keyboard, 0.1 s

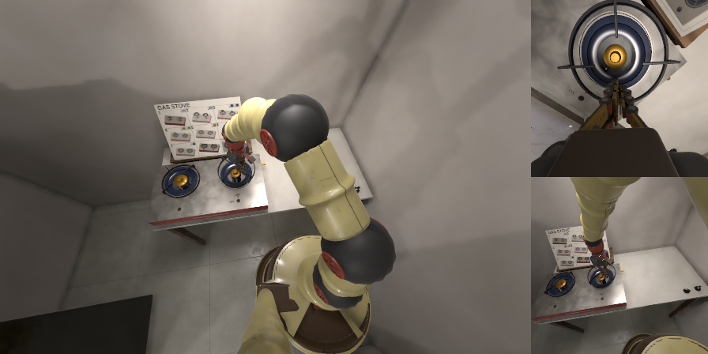R -112 778 465, 2 100 0, 59 -1 80, 3. Base. Camera 956, 0 88 48, 100 0 0

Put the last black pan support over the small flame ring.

> a1 f1 x3
